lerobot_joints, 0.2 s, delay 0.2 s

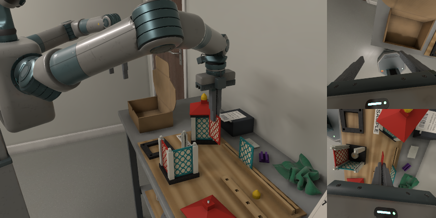R joints -40 120 27 99 -69 70 -47, 554 -510 194, 1 0 -100, 94 -35 1, 3. L joints 96 33 -82 112 -81 99 -100, 537 122 238, 0 0 -100, 0 -100 0, 128. Torso joints 702. Base. Camera -146 -1098 633, 57 72 -40, 77 -64 -5
{"right_j1.pos": -39.6, "right_j2.pos": 120.3, "right_j3.pos": 26.7, "right_j4.pos": 99.1, "right_j5.pos": -69.2, "right_j6.pos": 70.3, "right_j7.pos": -46.9, "right_grip.pos": 2, "left_j1.pos": 96.2, "left_j2.pos": 32.8, "left_j3.pos": -81.9, "left_j4.pos": 112.0, "left_j5.pos": -80.9, "left_j6.pos": 98.6, "left_j7.pos": -99.8, "left_grip.pos": 100, "t1.pos": 701.9, "forward.pos": 0.0, "left.pos": 0.0, "turn_left.pos": 0.0}

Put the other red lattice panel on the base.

{"right_j1.pos": -21.8, "right_j2.pos": 112.3, "right_j3.pos": 22.3, "right_j4.pos": 113.4, "right_j5.pos": -71.6, "right_j6.pos": 81.3, "right_j7.pos": -38.9, "right_grip.pos": 0, "left_j1.pos": 96.2, "left_j2.pos": 32.8, "left_j3.pos": -81.9, "left_j4.pos": 111.9, "left_j5.pos": -80.9, "left_j6.pos": 98.7, "left_j7.pos": -99.9, "left_grip.pos": 100, "t1.pos": 701.9, "forward.pos": 0.0, "left.pos": -0.1, "turn_left.pos": 0.0}
